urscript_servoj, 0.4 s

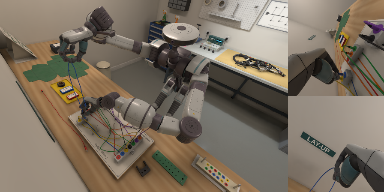R joints 139 45 -71 105 -124 84 -124, 816 -159 458, 43 -1 -90, 90 0 43, 0, tips 24 50 134, 28 65 135, 9 56 78. L joints 111 25 -80 97 60 -38 -19, 823 -172 90, 61 -17 -78, 0 98 -21, 0, tips 20 -48 153, 25 -68 156, 9 -55 79. Torso joints 353. Base. Camera 1007 428 777, -59 -45 -67, -67 73 11
servoj([2.4224, 0.7842, -1.2382, 1.8325, -2.1722, 1.4651, -2.1579]) # right
rq_move(255) # right
set_thumb([0.024, 0.050, 0.134]) # right
set_index([0.028, 0.065, 0.135]) # right
set_middle([0.009, 0.056, 0.078]) # right
servoj([1.9388, 0.4410, -1.4031, 1.6978, 1.0385, -0.6645, -0.3385]) # left
rq_move(255) # left
set_thumb([0.020, -0.048, 0.153]) # left
set_index([0.025, -0.068, 0.156]) # left
set_middle([0.009, -0.055, 0.079]) # left
set_torso([0.353])
set_base([0.000, 0.000, 0.0000])

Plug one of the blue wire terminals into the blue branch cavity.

servoj([2.4216, 0.7838, -1.2385, 1.8306, -2.1723, 1.4639, -2.1587]) # right
set_thumb([0.028, 0.073, 0.119]) # right
set_index([0.032, 0.046, 0.122]) # right
servoj([1.9147, 0.4481, -1.3974, 1.6990, 1.0183, -0.6338, -0.3343]) # left
set_thumb([0.023, -0.066, 0.147]) # left
set_index([0.028, -0.049, 0.149]) # left
set_middle([0.009, -0.056, 0.079]) # left
set_base([0.000, 0.000, -0.0001])
